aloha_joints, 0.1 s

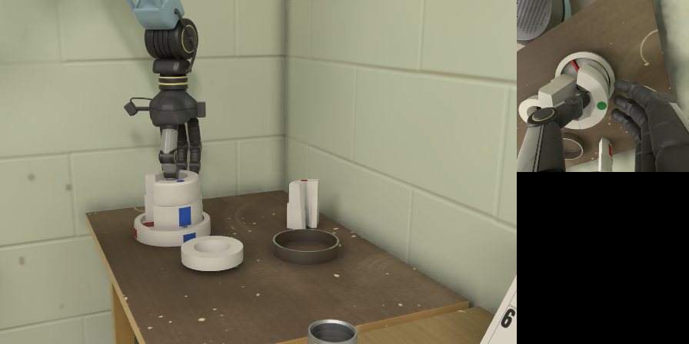R joints 7 45 12 100 -16 37 -20, 740 27 896, -1 -1 -100, 82 57 -1, 41, tips 0 -35 176, 30 27 178, 0 29 178, -30 27 178. Torso joints 558. Camera -85 -903 1206, 74 63 -24, 65 -76 0
[0.115, 0.789, 0.216, 1.748, -0.273, 0.645, -0.341, 0.27, 0.000, -0.035, 0.176, 0.030, 0.027, 0.178, 0.000, 0.029, 0.178, -0.030, 0.027, 0.178, 0.558]

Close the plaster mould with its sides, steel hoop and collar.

[0.131, 0.754, 0.236, 1.747, -0.272, 0.683, -0.344, 0.26, 0.000, -0.033, 0.176, 0.030, 0.030, 0.178, 0.000, 0.030, 0.178, -0.030, 0.029, 0.178, 0.558]
